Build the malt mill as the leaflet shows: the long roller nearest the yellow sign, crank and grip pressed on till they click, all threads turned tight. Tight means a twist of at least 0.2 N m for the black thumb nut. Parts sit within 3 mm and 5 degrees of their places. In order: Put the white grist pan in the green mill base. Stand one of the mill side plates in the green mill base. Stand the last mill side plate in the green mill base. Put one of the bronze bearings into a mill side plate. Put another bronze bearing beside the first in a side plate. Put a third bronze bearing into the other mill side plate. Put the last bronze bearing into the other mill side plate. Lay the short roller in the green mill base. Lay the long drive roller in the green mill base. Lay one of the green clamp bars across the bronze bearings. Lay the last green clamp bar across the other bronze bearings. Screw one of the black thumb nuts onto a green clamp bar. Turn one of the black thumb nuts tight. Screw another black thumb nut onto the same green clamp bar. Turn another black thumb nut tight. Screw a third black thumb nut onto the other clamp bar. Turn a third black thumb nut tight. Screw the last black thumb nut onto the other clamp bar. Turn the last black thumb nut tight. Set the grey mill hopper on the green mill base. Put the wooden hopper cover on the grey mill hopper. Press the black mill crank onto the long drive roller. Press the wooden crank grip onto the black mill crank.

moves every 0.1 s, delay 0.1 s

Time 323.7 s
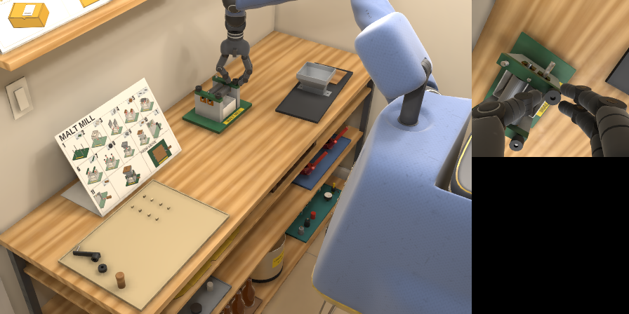C539 R502787729500600500600500505027t500475677i515524678m485524678e593660677

R501499497501453500500e498505501
R502498497501453500500e498502500
R502498497500454500500e497503500
R501498498500464500500
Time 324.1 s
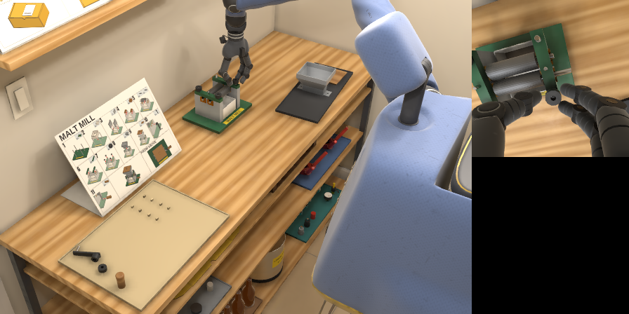C539 R502787728500600500572500569027t500475677i515524678m485524678e593660677

R500498499500483500500e497505501
hold
hold
hold
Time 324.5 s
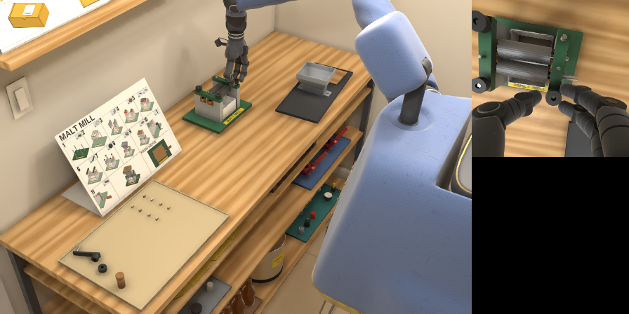C539 R502787728499600500546501589027t500475677i515524678m485524678e594660677

hold
Rt500504500i500495500m500497501
Rt500505500i500494500m500496501
Rt500505500i500494500m500495500e499511503
Rt500505500i500499500m500494500
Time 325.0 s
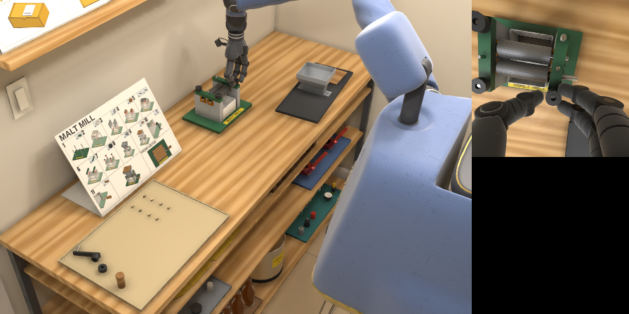C539 R502787728499600500546501589020t500479677i515521679m485521679e594660677

Rt500502499i500497499m500498499
Rt500505498i500494498m500496498
Rt500508496i500491497m500494497
R501498498i500492497
R501498498500503500500t500508497i500491497m500493498
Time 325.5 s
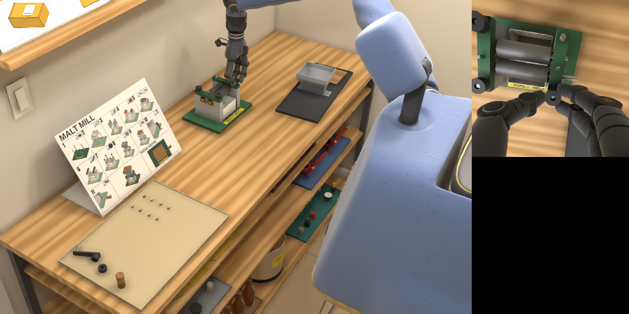C539 R502788728500600500546501589014t500482676i515519678m485518678e594662677

R500498498500520500500e500513504
R500497499500538500500t500509497i500490497m500492498
R499498500500548500500t500511496i500489496m500492497
R499498499500551500500i500489496m500492497
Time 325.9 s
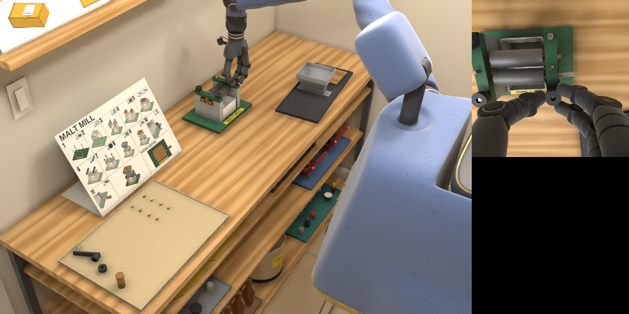C539 R502788729500600500570500572013t500482676i515518678m485517677e596665679

R500497499500551500500
R500497500499550500500
R501498500499551500500
R501497500500551500500e498514503
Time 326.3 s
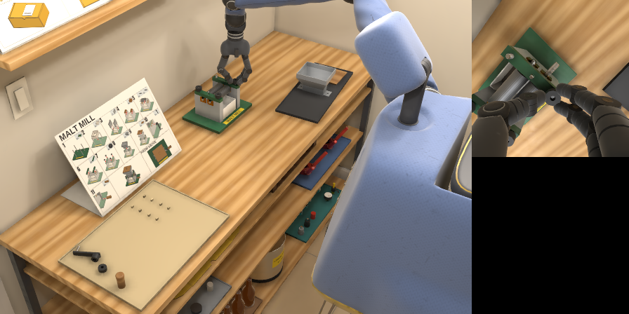C539 R502788729500600500600500503012t500482676i515518678m485516677e597672681

R501498499500549500500e496507501
R501497499500546500500
R501497499500544500500
R502498499499545500500e497511502
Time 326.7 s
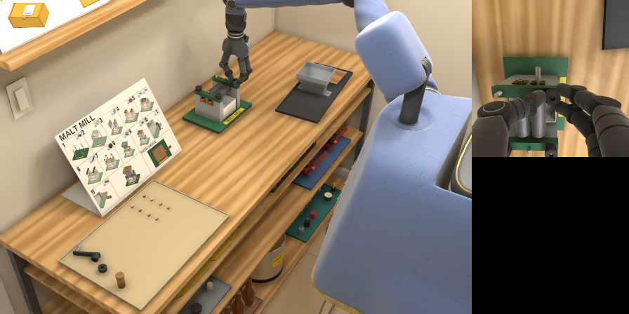C539 R502788730499600500576500435012t500482676i515518678m485516677e598675682

R502497499499547500500
R502497499500548500500
R503497498500548500500
R503497498499548500500e498509501
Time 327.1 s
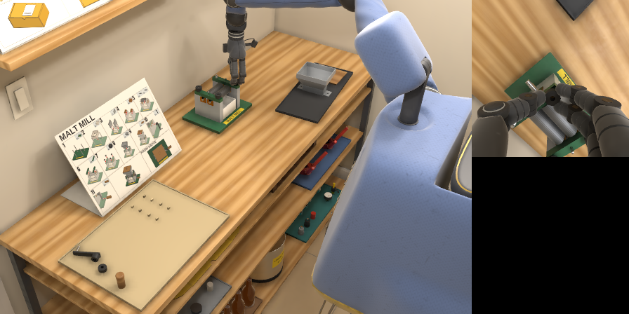C539 R502788730499600500516500401012t500482676i515518678m485516677e600679683

R502497498499549500500
R502497497499549499500
R502497497499548500500
R502497497500548500500
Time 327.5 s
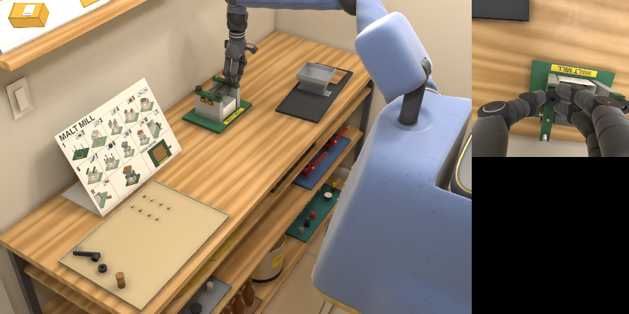C539 R503788730499600499446499416012t500482676i515517678m485516677e601683684

R502497497500548500500e497507501
R502497496499549500500
R501497496499548500500
R501497496499548500500
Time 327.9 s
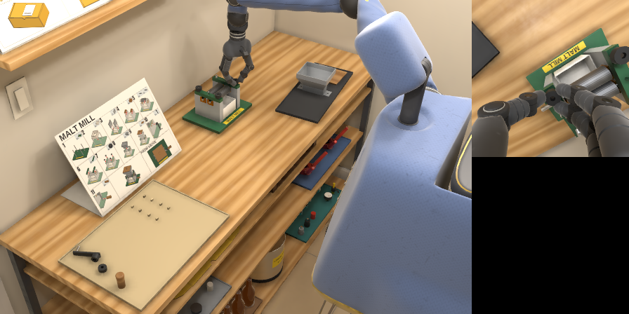C539 R503788730499600500404499474012t500482676i515518678m485517677e602686685

R501497496499548500500e497505500
R500497496500547500500e494503500
R500497496500546500500e495502500
R500497496499546500500e494503500
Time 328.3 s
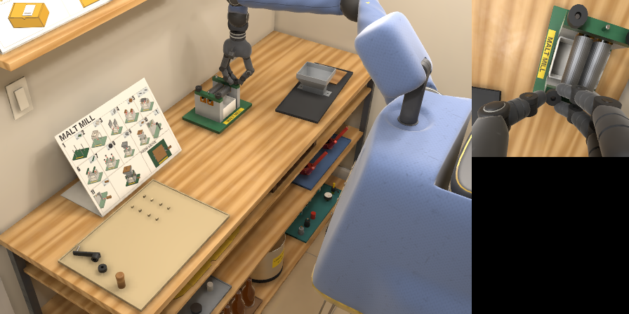C539 R503788729499600500410499544012t500483676i515518678m485517677e603688685

R499497497499546500500e495501499
R499497497500546500500
R499497497500544500500e494504500
R499497498500529500500
